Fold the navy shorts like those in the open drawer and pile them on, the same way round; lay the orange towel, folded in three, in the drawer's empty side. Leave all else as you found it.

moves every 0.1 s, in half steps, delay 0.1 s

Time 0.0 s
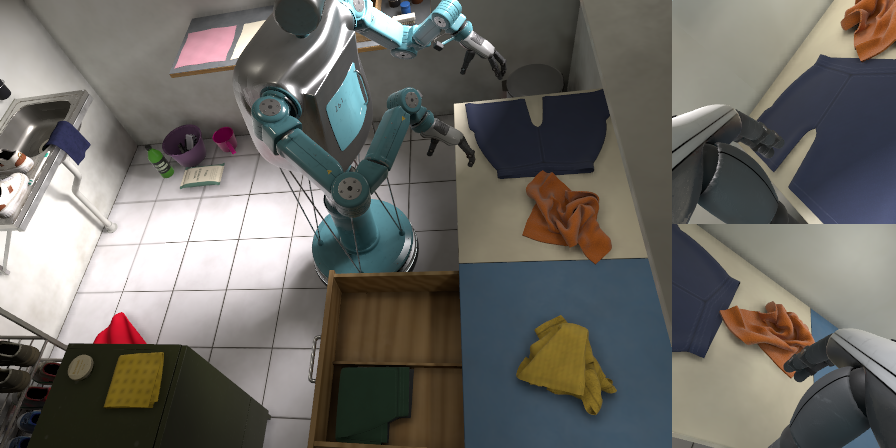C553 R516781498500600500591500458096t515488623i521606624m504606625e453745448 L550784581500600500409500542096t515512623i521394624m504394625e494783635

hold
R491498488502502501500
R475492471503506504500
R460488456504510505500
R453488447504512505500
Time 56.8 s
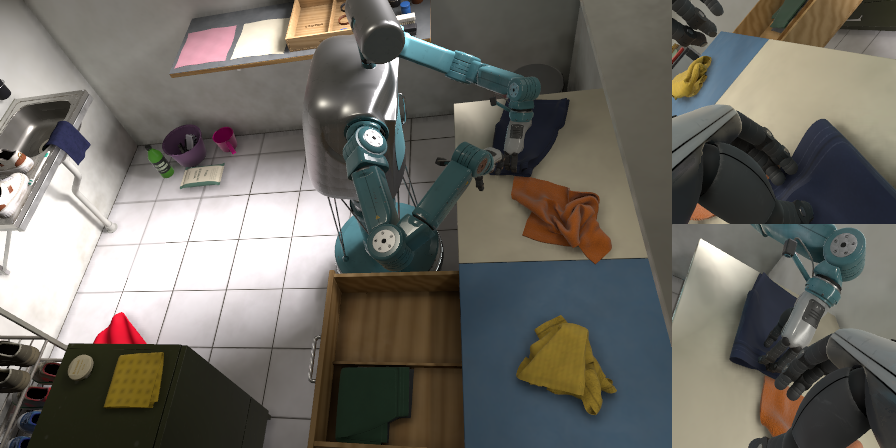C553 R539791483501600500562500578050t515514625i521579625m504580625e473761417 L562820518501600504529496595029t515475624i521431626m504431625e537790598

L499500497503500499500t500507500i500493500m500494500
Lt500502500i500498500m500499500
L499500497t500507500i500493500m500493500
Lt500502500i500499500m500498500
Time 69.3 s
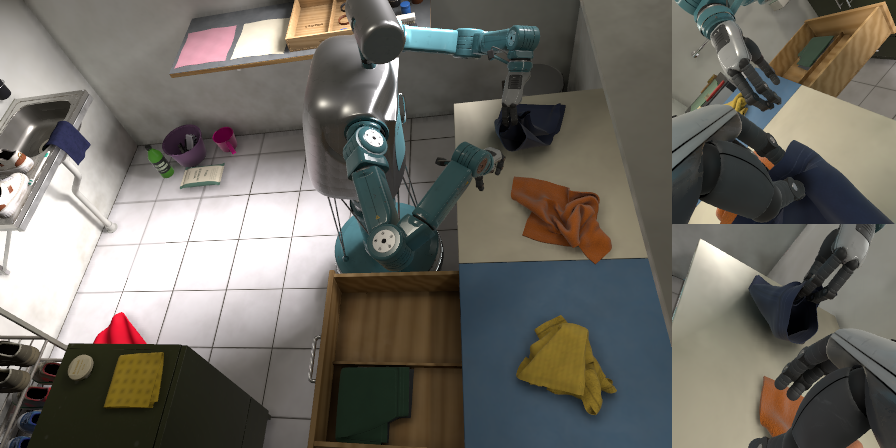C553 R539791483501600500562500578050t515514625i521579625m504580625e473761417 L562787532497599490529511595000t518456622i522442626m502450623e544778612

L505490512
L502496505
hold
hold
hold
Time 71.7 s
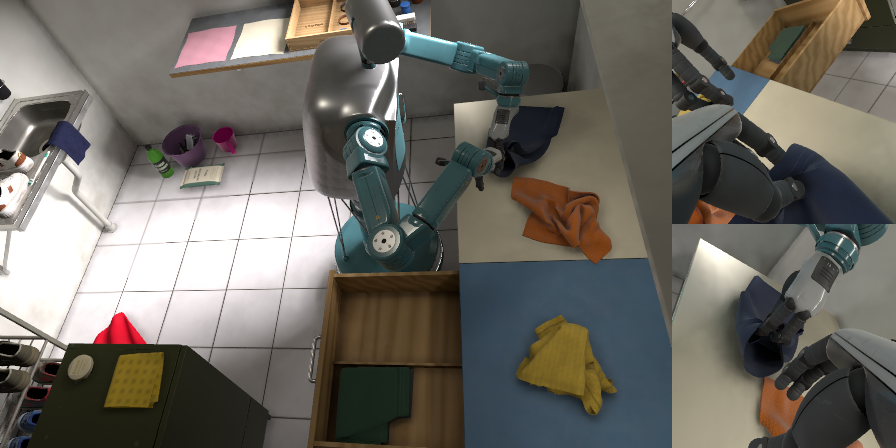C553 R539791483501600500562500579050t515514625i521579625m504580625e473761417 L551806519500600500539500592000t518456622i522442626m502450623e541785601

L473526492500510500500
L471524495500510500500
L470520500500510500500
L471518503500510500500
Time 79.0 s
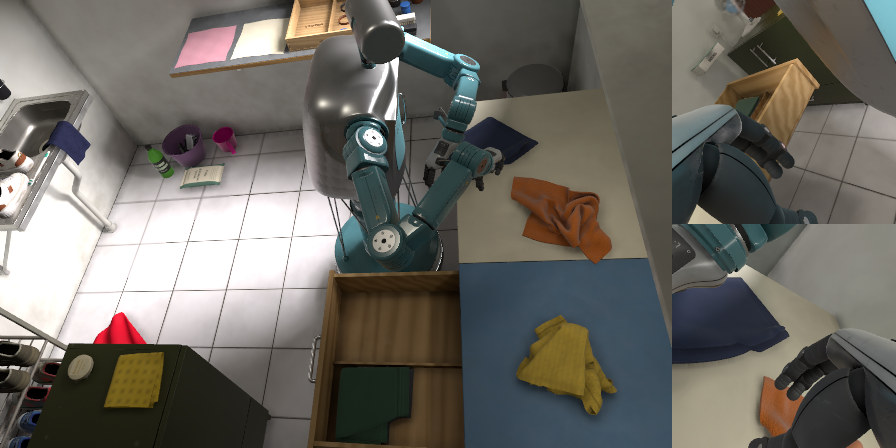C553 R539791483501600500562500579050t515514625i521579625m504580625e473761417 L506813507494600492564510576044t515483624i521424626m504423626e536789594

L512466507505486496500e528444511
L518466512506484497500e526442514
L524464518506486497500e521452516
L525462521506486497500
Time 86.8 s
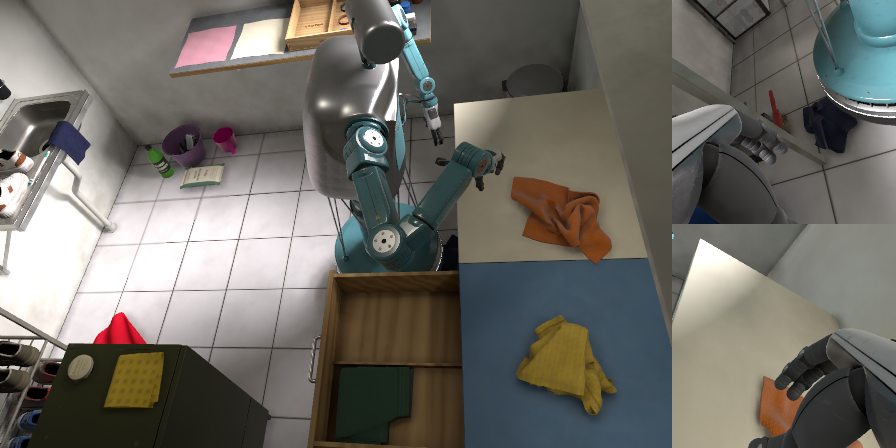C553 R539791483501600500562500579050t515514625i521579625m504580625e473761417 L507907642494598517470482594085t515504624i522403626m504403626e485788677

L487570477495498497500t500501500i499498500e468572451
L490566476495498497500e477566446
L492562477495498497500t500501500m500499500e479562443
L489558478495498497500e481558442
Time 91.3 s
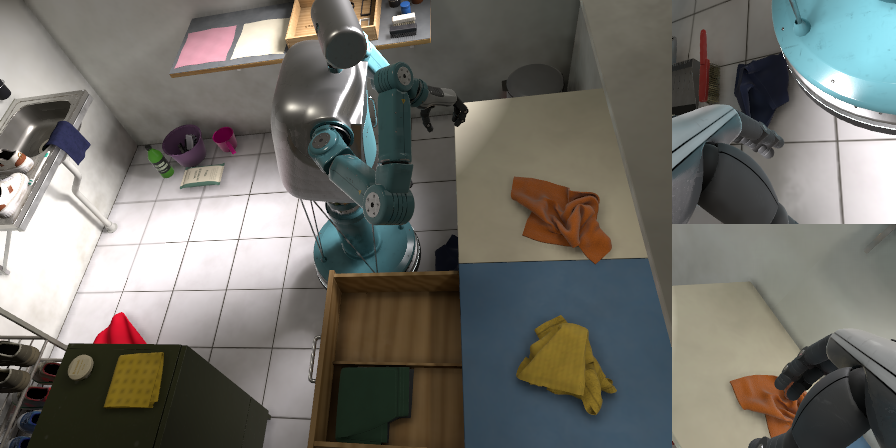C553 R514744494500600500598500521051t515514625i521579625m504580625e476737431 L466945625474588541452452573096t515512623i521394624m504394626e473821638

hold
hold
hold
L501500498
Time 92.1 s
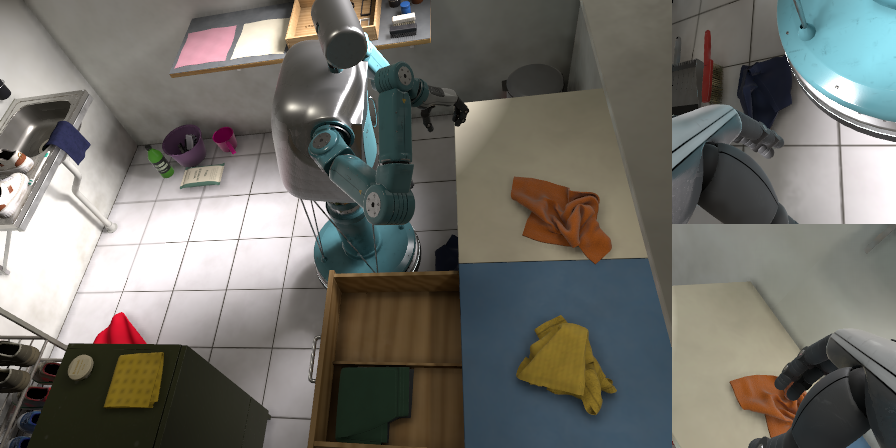C553 R514743494500600500598500521051t515514625i521579625m504580625e476737431 L466945621473589537448454572096t515512623i521394624m504394626e472821638

L512500449488480498500
L516498441485476499500e491506488
L518496437481472497500e490506490
L524494431480468496500e484508491
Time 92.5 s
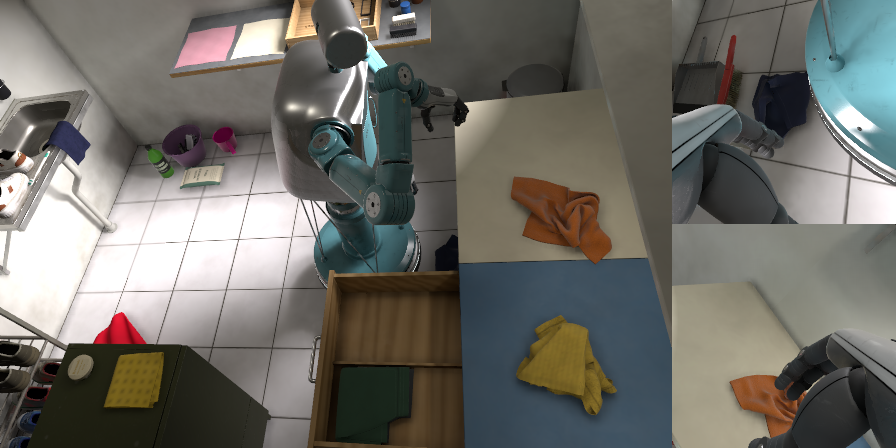C553 R514743494500600500598500521051t515514625i521579625m504580625e476737431 L469944609469593522435463567096t515512623i521394624m504394626e469822636

L527490428480464496500e480510491
L534486430479460498500e478508490
L538484434476458498500e476508489
L544482440476456498500e473510490
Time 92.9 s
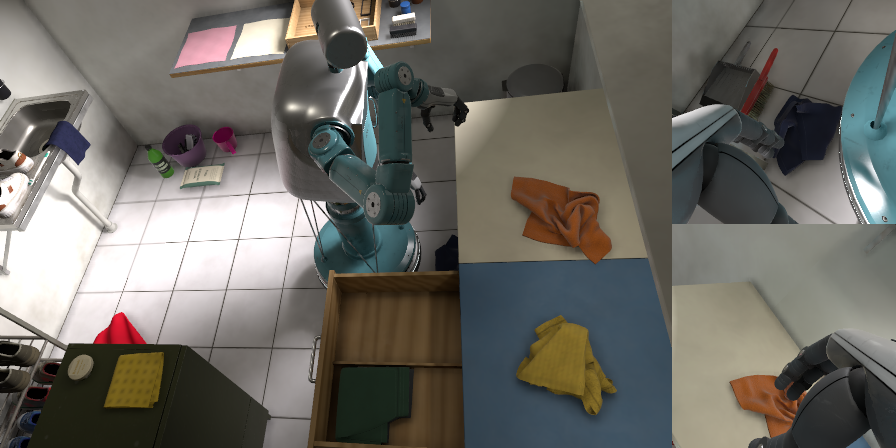C553 R514743494500600500598500521051t515514625i521579625m504580625e476737431 L475943594468595501420472553096t515512623i521394624m504394626e466824634

L547480446475452500500e472510489
L549478451473450504500e473508487
L546478461471452507500e473508487
L541480470474452511500e474508488
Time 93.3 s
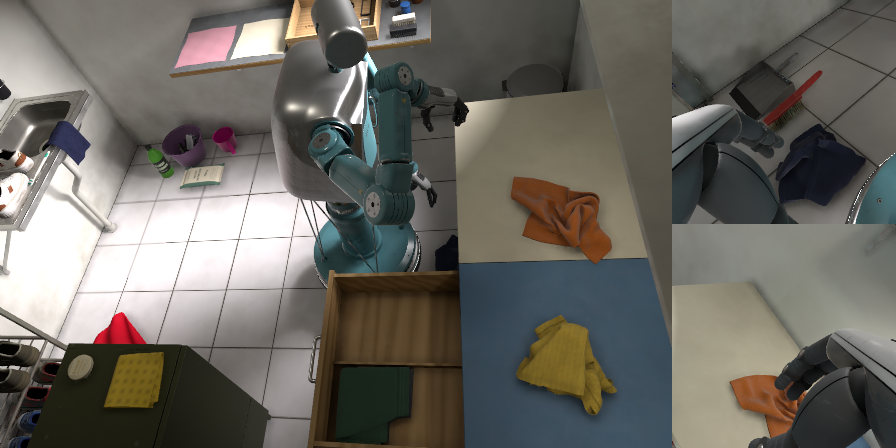C553 R514743494500600500598500521051t515514625i521579625m504580625e476737431 L486938581471590469405478523096t515512623i521394624m504394626e460826631

L535484482476452514500e475506487
L527488492479454518500e475506487
L519496506483456523500e477504488
L512502520488456526500e477504488
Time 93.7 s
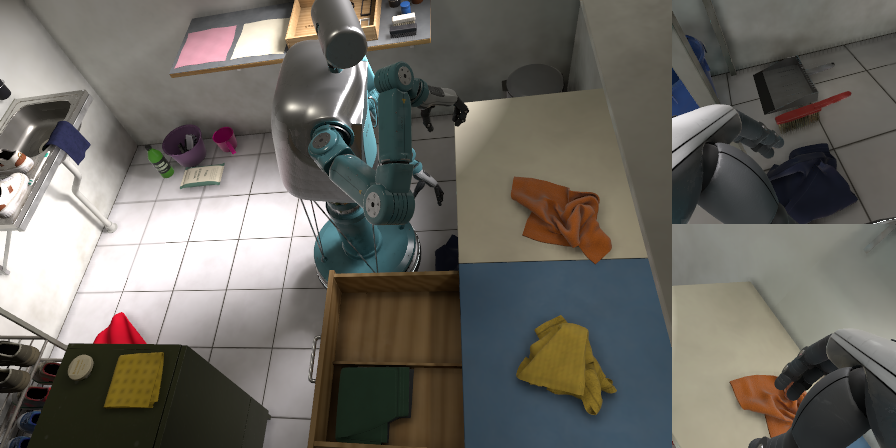C553 R514743494500600500598500521051t515514625i521579625m504580625e476737431 L492935578474580446406466495096t515512623i521394624m504394626e455827628

L504510534495454527500e476504489
L497516544498452529500e478504490
L490520552501450528500e479502489
L481522560505450528500e477502488
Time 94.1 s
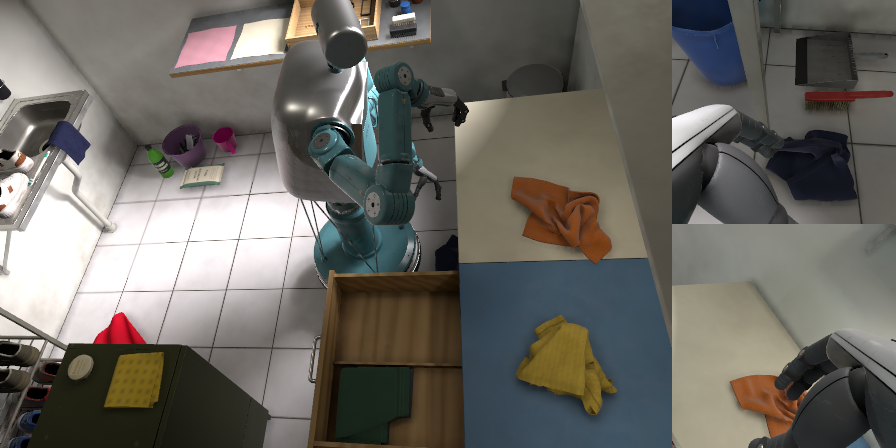C553 R514743494500600500598500521051t515514625i521579625m504580625e477737431 L492938587479574436422448465096t515512623i521394624m504394626e450828626

L474524565508450527500e478500490
L466526570513452527500e480502491
L462524570513454526500e480500491
L461520568515456522500e482500490
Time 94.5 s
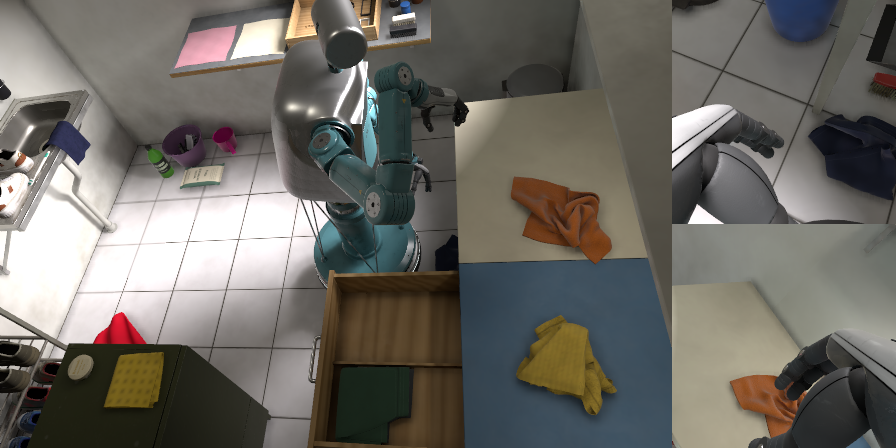C553 R514743494500600500598500521051t515514625i521579625m504580625e476737431 L486943602487575435451439438096t515512623i521394624m504394626e446828624

L458518566516460520500e482500490
L459516559517464518500e484500491
L459512555516468516500
L465508547514472512500
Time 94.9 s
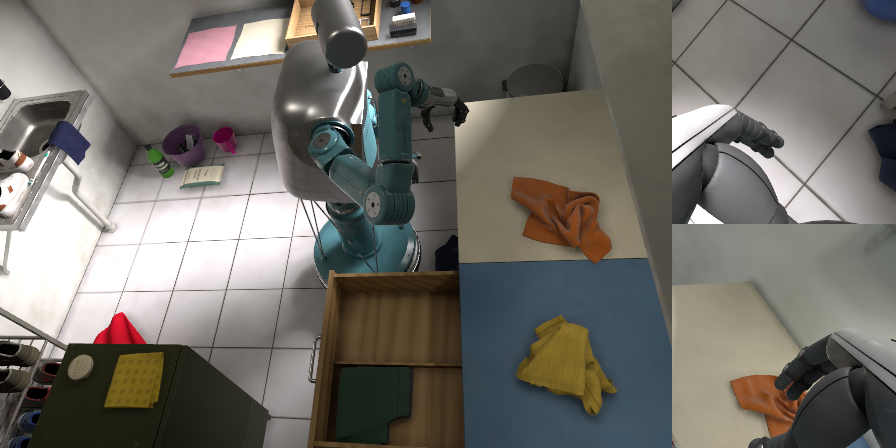C553 R514743494500600500598500521051t515514625i521579625m504580625e477737431 L477946615494581442479442421096t515512623i521394624m504394626e442828623

L470506538513478509500
L476506528510484507500
L482504520506488506500
L492500511
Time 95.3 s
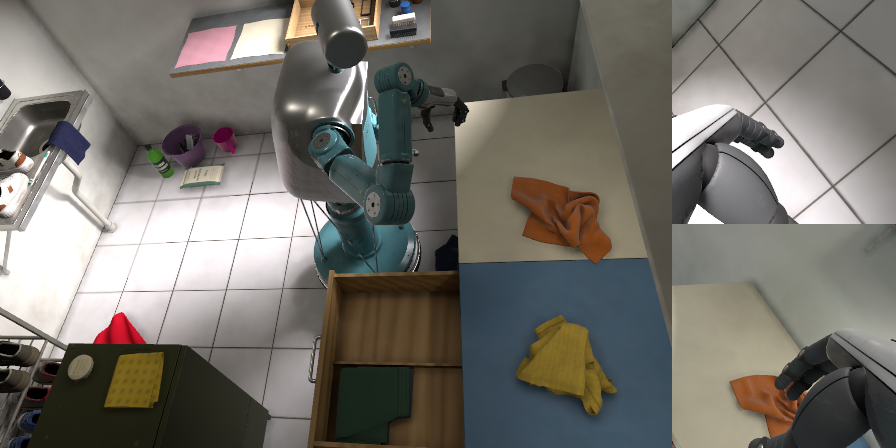C553 R514743494500600500598500521051t515514625i521579625m504580625e477737431 L472947622497585447494447415096t515512623i521394624m504394626e441828622

L498500504502498501500
hold
hold
L500500500
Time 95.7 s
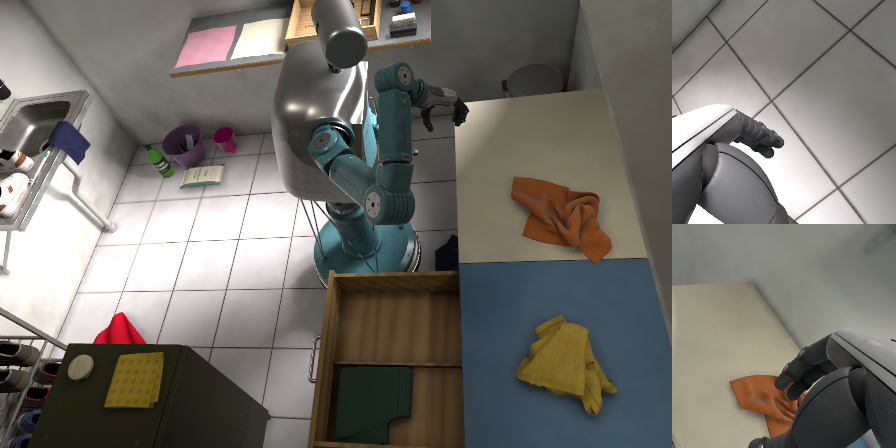C553 R514743494500600500598500521051t515514625i521579625m504580625e477737431 L472947622497585448495448415096t515512623i521394624m504394626e441828622

B500500499
B500500494
B500500484
B500500474
B500500465
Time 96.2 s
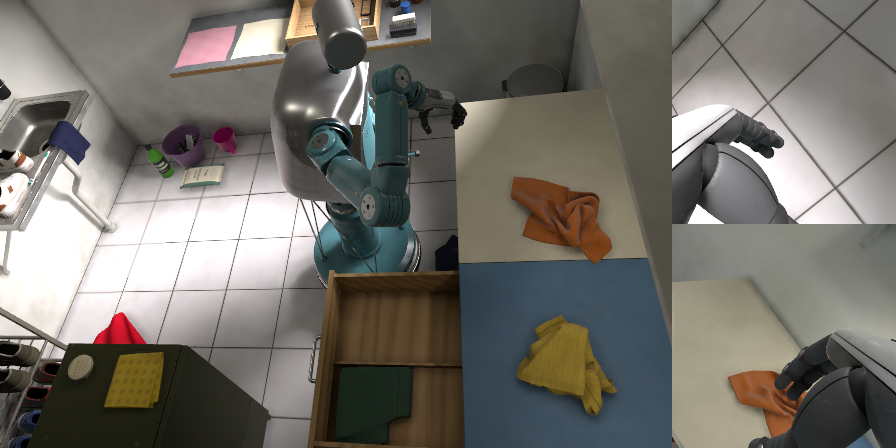C553 R512743491500600500598500518051t515514625i521579625m504580625e474737430 L474947621495585448492448415096t515512623i521394624m504394626e442828622

B500500456
B500500448
B500500441
B500500435
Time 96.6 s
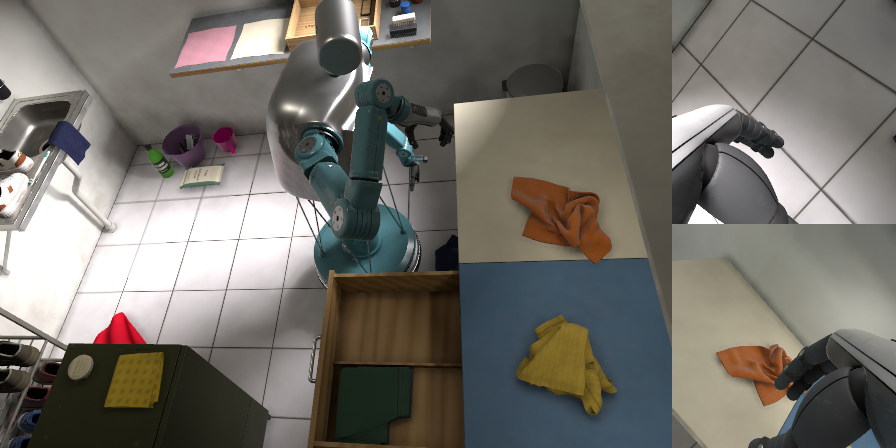C553 R499743476500600500600500501051t515514625i521579625m504580625e450737422 L484947611486585449478448418096t515512623i521394624m504394626e453828617

B500500430
B500500426
B500500423
B500500422
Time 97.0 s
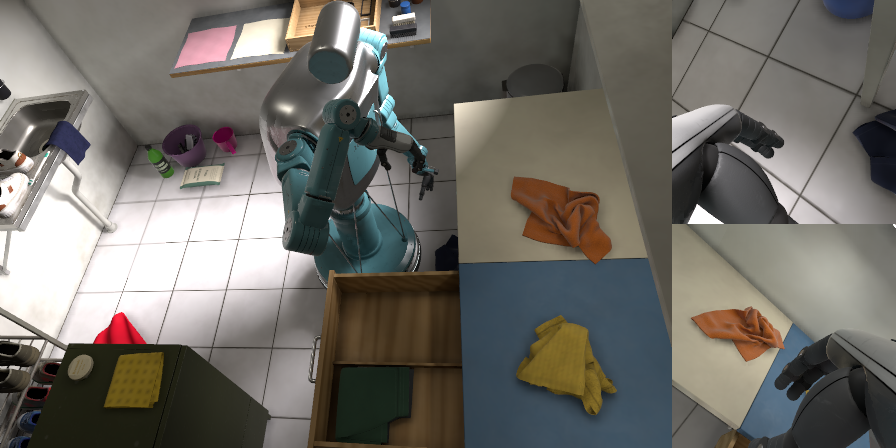C553 R482743462500600500598500481051t515514625i521579625m504580625e428737419 L493947597477585453462448424096t515512623i521394624m504394626e463828610

B500500421
B500500422
B500500424
B500500428
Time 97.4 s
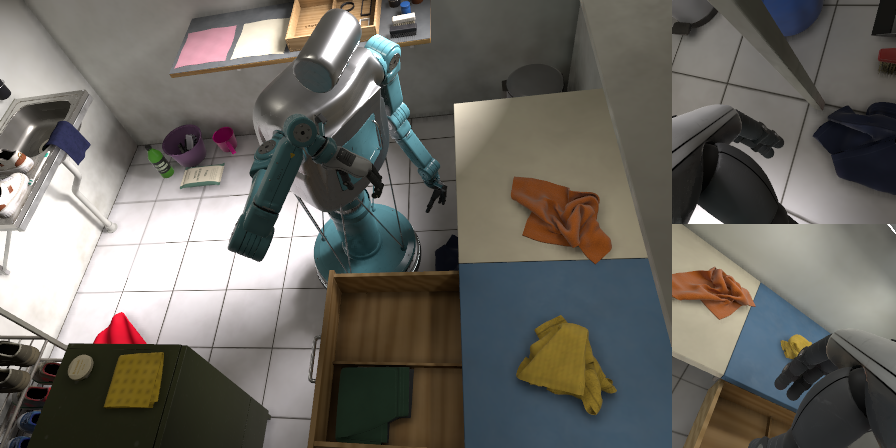C553 R458743450500600500591500458051t515514625i521579625m504580625e394737421 L501947578466585460445448435096t515512623i521394624m504394626e475828598

B500500432
B500500438
B500500444
B500500452
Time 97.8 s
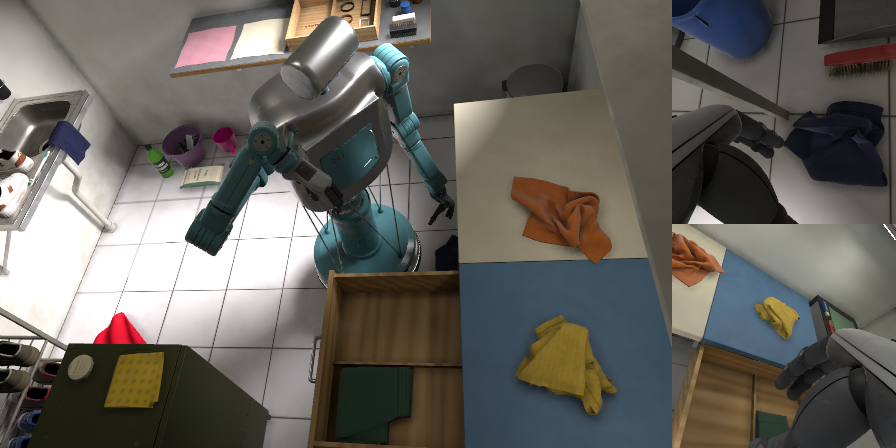C553 R433743444500600500579500439051t515514625i521579625m504580625e361737431 L504947559458585469432448449096t515512623i521394624m504394626e484828583

B500500460
B500500469
B500500479
B500500488
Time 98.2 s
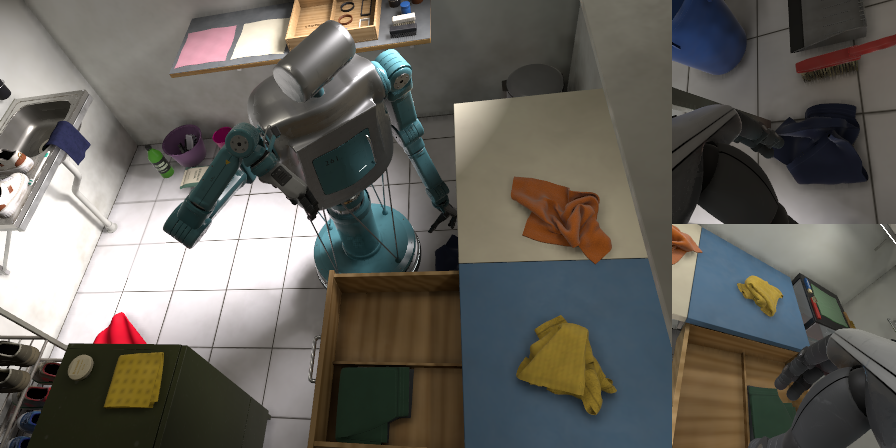C553 R422743443500600500573500432051t515514625i521579625m504580625e350737437 L504947551455585473427448456096t515512623i521394624m504394626e486828577

hold
hold
hold
hold
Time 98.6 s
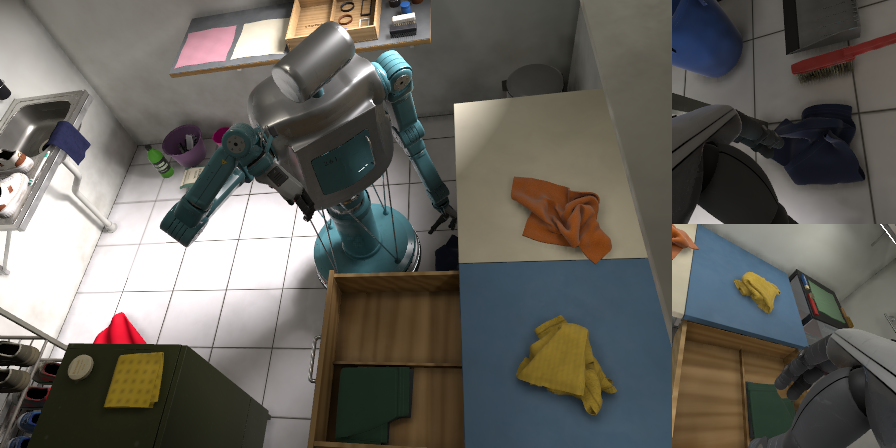C553 R421743443500600500572500431051t515514625i521579625m504580625e348737438 L504947550455585473427448457096t515512623i521394624m504394626e486828576

hold
R500504500 L500502500
R501514498e508518493 L499512502e493512496
R502526496e515536485 L499526502e489526494
R503540495502500501500e518548480 L496540503502500501500e490538493
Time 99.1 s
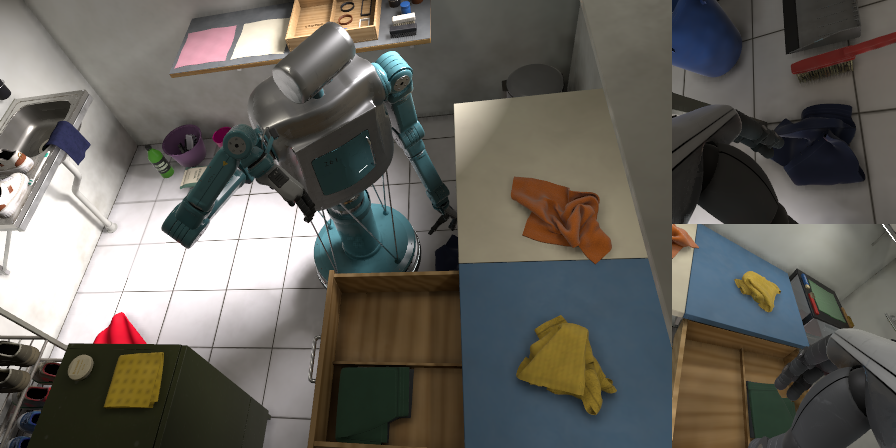C553 R421747443500600500572500431051t515514625i521579625m504580625e349741437 L503950551455585473427447457096t515512623i521394624m504394626e485831575

R502550496e515554481 L499548502e498544483
R501556498e510558481 L499554502e505546473
R500550500e510550482 L500550500e502544480
R500542500e511544483 L500544500e495542493
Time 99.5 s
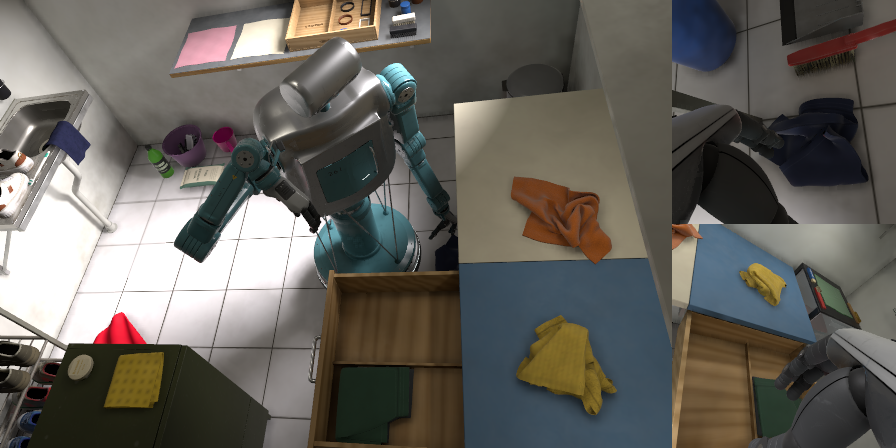C553 R422758442499600500572501431051t515514625i521579625m504580625e352753433 L503961551454585474427447456096t515512623i521394624m504394626e486840570

R500542500e511544483 L499542502e497542494
R500540500e511542483 L499540502e496540495
R500538500e511540483 L500538500e494540494
R500538500e510538485 L500538500e494540494
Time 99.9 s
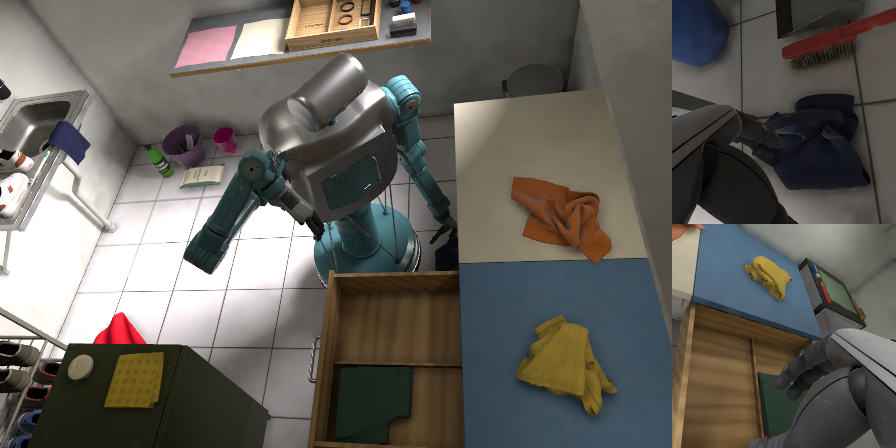C553 R422766442499600500572501431051t515514625i521579625m504580625e354762430 L503970551454585474427447456096t515512623i521394624m504394626e485849569

R500540500e509538484 L501540498e498540492
R499538502e510538485 L501540498e497540494
R499538502e510536485 L502540496e496540491
R499536502e510536485 L502538496e492540493
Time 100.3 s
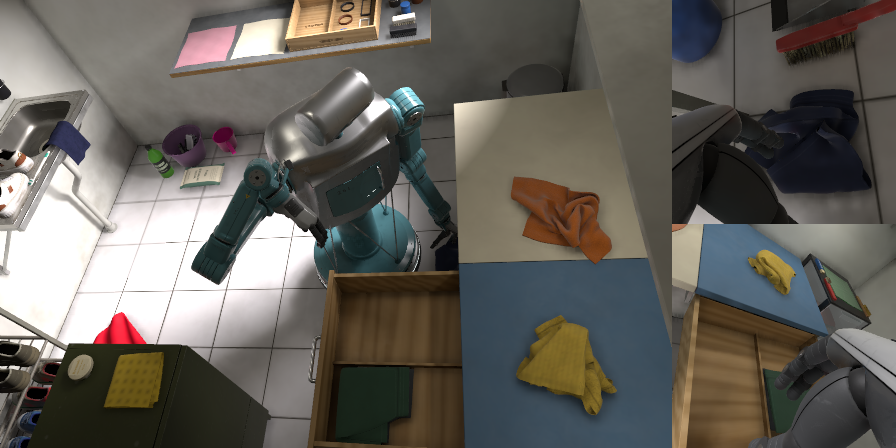C553 R421774442499600500572501431051t515514625i521579625m504580625e356768427 L503977551454585474427447456096t515512623i521394624m504394626e484855568

R498528504e513530484 L502530496e481538501
R498514504500500500500e510516490 L503516499e480524503
R498502504 L502504496498500499500e489508499
hold
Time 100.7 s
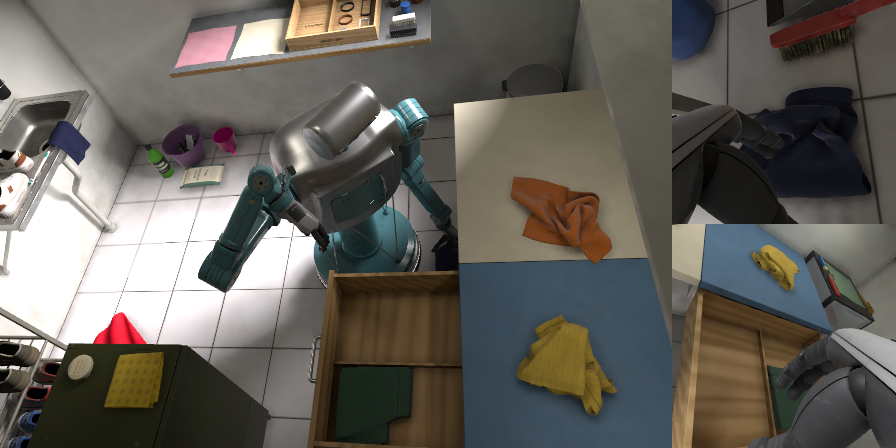C553 R421778443500600500572500431051t515514625i521579625m504580625e358774424 L504982550455585473427447457096t515512623i521394624m504394626e481863567

hold
R501504498500500500500
R501502498
R501506498 L499506502
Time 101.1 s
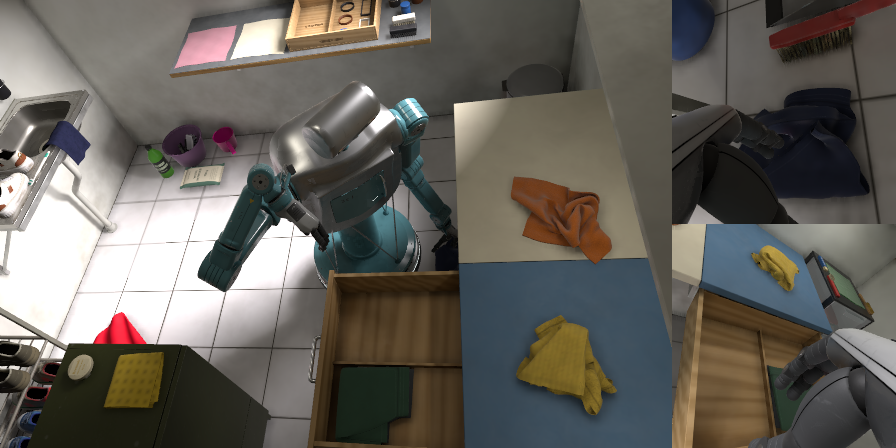C553 R421778443500600500572500431051t515514625i521579625m504580625e358774424 L504982550455585473427447457096t515512623i521394624m504394626e481862567

R502520496e501518494 L497518505e496516491
R503538495502500501500e505534487 L499534506502500501500e494534485
R503552495e504542484 L498548504e502544480
R501552498e500542487 L500552500e510546478
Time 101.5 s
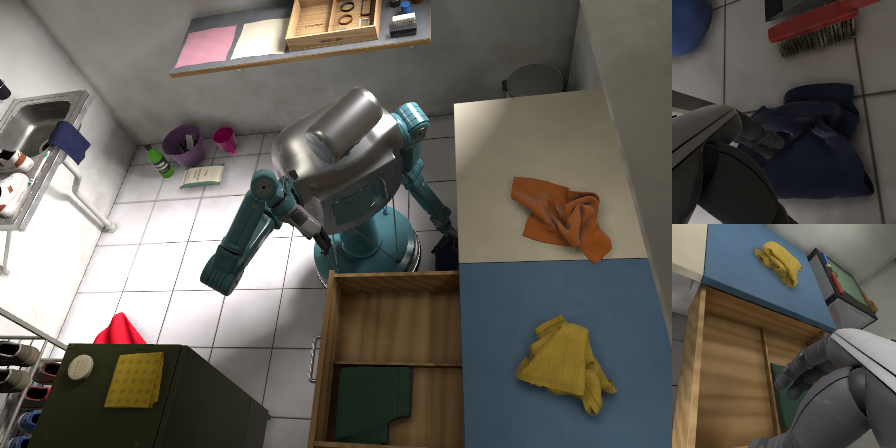C553 R422784442499600501572501431051t515514625i521579625m504580625e358778423 L503988551454585474427447456096t515512623i521394624m504394626e481866565

R499546502e500538487 L497548501e506544481
R500542500e502536488 L500544500e504542484
R499538502e505532487 L502540496e499540488
R498526504e509524487 L503528495e484536496
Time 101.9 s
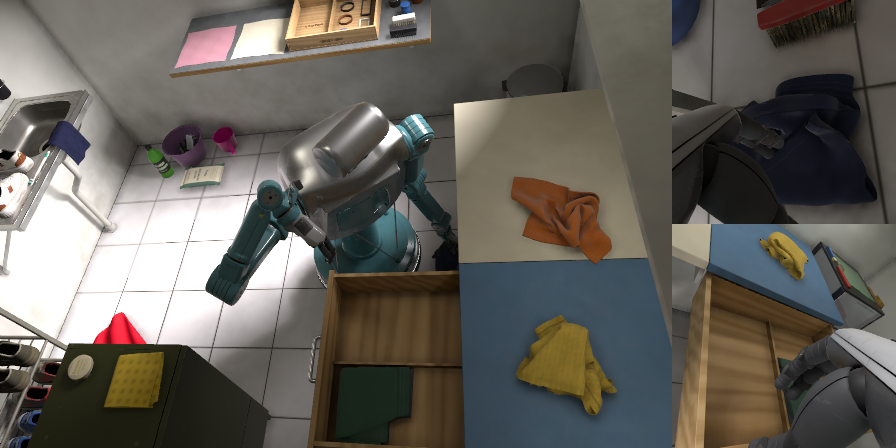C553 R422794442499600500572501431051t515514625i521579625m504580625e358786420 L503998551454585474427447456096t515512623i521394624m504394626e483875561

R497510505498500499500 L503512495498500499500e482520499
hold
hold
L500502500
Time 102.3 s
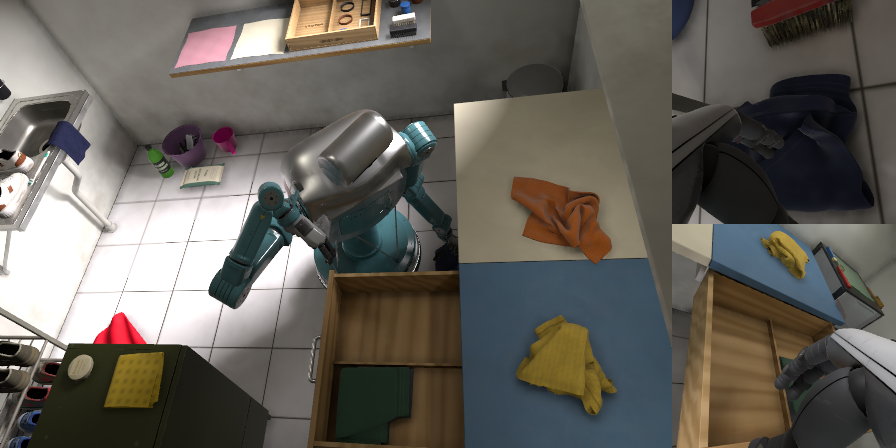C553 R421796443500600499572499431051t515514625i521579625m504580625e360789419 L504999550455585473427447457096t515512623i521394624m504394626e480880561

hold
hold
Le504500509
Le509498516
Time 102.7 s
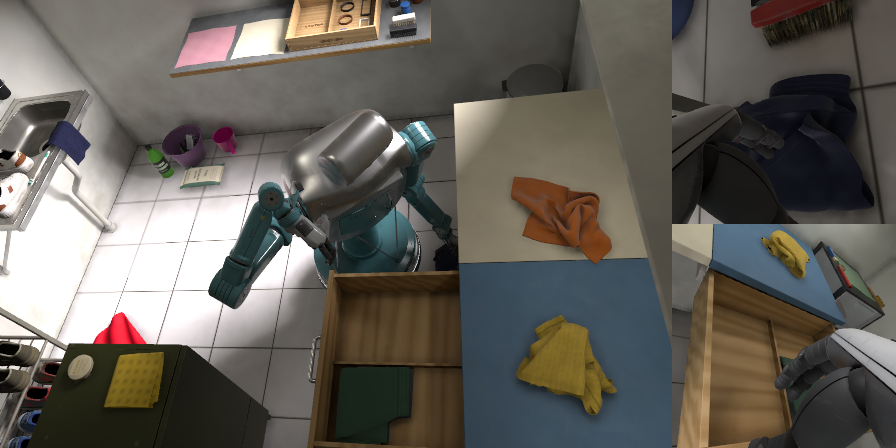C553 R421796443500600500572500431051t515514625i521579625m504580625e360789419 L504999550455585473427447457096t515512623i521394624m504394626e481880561

R500500500 Le514498521
Le515496519
hold
hold
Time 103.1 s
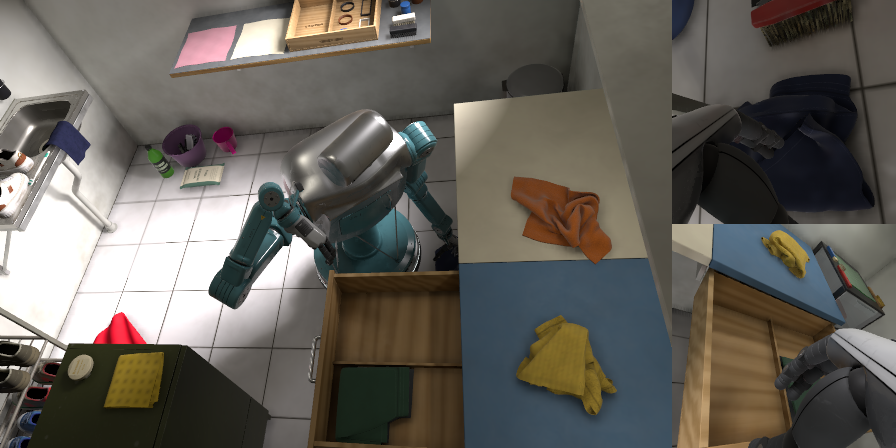C553 R421796443500600500572500431051t515514625i521579625m504580625e360789419 L504999550455585473427447457096t515512623i521394624m504394626e483879564

hold
B499505500
B496515500
B494522500
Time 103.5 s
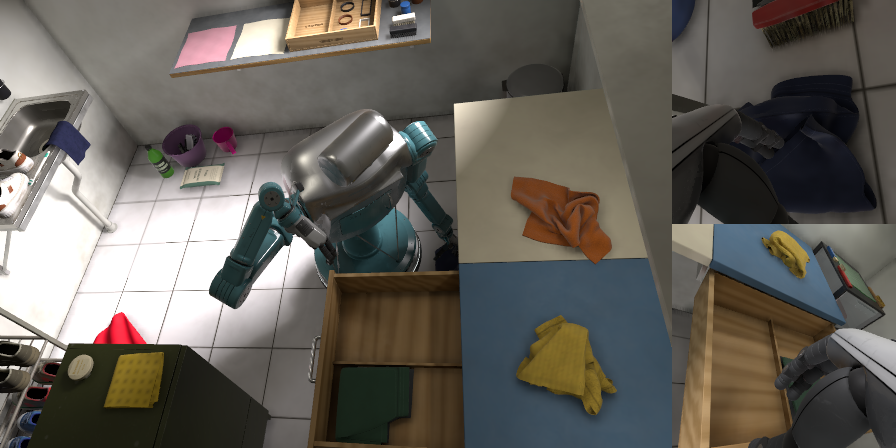C553 R422797444500600500572500431051t515514625i521579625m504580625e360789419 L505999551455585473427448457096t515512623i521394624m504394626e484879565

B495519500
hold
hold
hold
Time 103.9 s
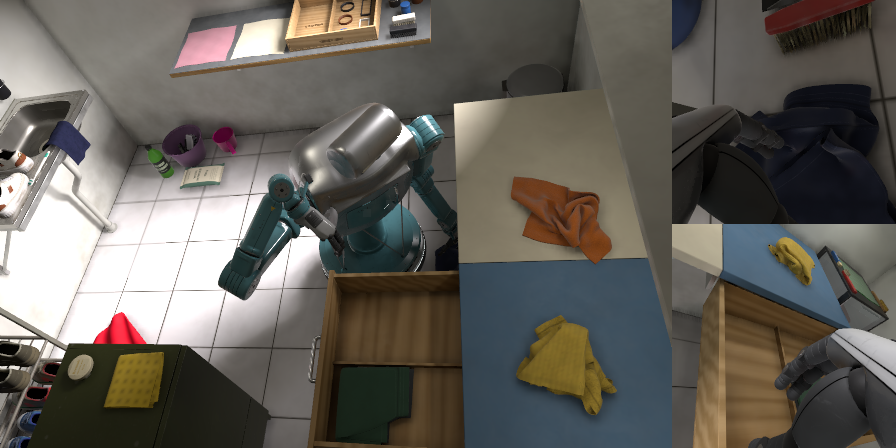C553 R427796448500600500572500431051t515514625i521579625m504580625e365789424 L510999555455585473427447457096t515512623i521394624m504394626e489879570

hold
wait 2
Lt500502499i500497499m500499499
Lt500509496i500489495m500493496
Lt500517490i500482489m500486491
